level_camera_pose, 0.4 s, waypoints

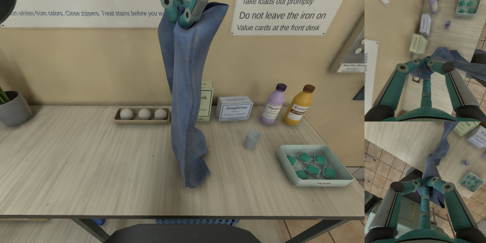R 1 44 277, -14 97 19, 99 14 1, 2, tips 0 -11 145, 9 1 147, -6 4 147. L 2 45 485, 40 85 35, 64 1 -77, 2, tips 0 5 146, 3 -7 146, -14 -3 144. Base. Head 0 42. Camera 1449, 0 67 74, 100 0 0
R500511319486597519599514501002t500500500i500500500m500500500 L500511371540585535564501423002t500500500i500500500m500500500 B500500500 E500500

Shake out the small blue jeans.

R500511319486597519599514501039t500527482i463483466m536479464 L501511371540585535564501423036t500471478i469524467m532513476
